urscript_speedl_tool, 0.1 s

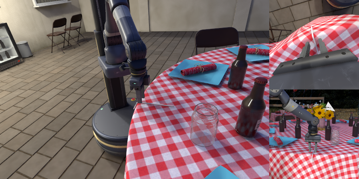R -13 432 652, 1 100 0, 32 0 95, 32. Camera 472, -5 51 86, 100 10 0

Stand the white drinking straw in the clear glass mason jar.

speedl(in_tool([0.000, 0.000, 0.000, 0.00, 0.00, 0.00]), a=5)
rq_move(181)
